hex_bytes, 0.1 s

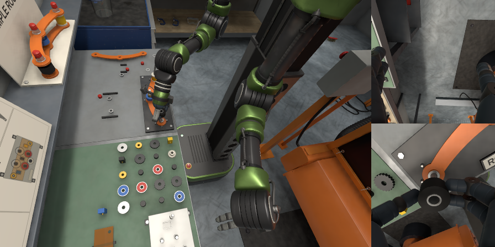R -30 626 430, 0 100 0, 29 0 96, 31, tips 0 -24 129, 12 23 130, -12 23 131. L 255 606 30, -1 100 -9, 99 2 13, 126, tips 0 75 145, 12 -74 147, -12 -74 147. Base. Camera 702, 10 84 53, 99 -12 0

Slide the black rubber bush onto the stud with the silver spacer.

8007FE895800800800DF9800800800800800800800800800800800800800800800000800800800800800800800800800800800800
